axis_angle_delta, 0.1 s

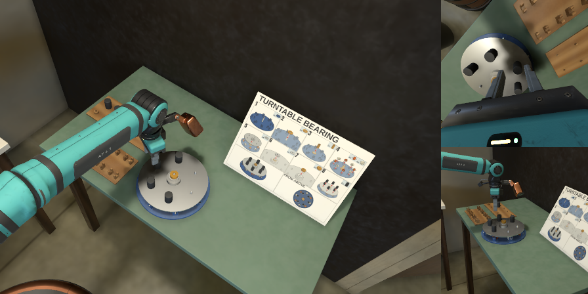R 672 48 931, 0 -1 -100, 35 94 -1, 41. Camera 246 -393 1847, 53 26 -81, 60 -79 14

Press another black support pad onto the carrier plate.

position: 2.9 7.4 -0.3; rotation: 0.12 0.03 -0.99 5.5
